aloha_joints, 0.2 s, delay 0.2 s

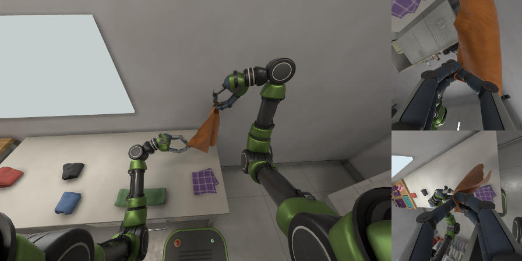R joints 8 44 116 79 -107 157, 561 -116 1247, 13 49 -86, -17 -85 -51, 0, tips 0 -7 146, 12 5 147, -12 4 147. L joints 5 3 105 96 -66 164, 502 20 1037, -13 -98 -15, 83 -19 52, 0, tips 0 8 146, 12 -1 147, -12 -2 147. Torso joints 597. Base. Head -3 49. Camera 113 -4 1600, 66 -3 -75, -5 -100 0
[0.082, 0.044, 1.839, 1.674, -1.148, 2.859, 0.00, 0.000, 0.008, 0.146, 0.012, -0.001, 0.147, -0.012, -0.002, 0.147, 0.147, 0.771, 2.021, 1.383, -1.866, 2.746, 0.00, 0.000, -0.007, 0.146, 0.012, 0.005, 0.147, -0.012, 0.004, 0.147, 0.597, 0.000, 0.000, 0.000, -0.049, 0.849]

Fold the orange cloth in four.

[0.125, 0.153, 1.888, 1.553, -1.307, 2.850, 0.00, 0.000, -0.007, 0.139, 0.012, 0.010, 0.141, -0.012, 0.010, 0.141, 0.186, 0.745, 2.022, 1.354, -1.872, 2.774, 0.00, 0.000, 0.009, 0.139, 0.012, -0.006, 0.142, -0.012, -0.009, 0.142, 0.597, 0.000, 0.000, 0.000, -0.051, 0.851]
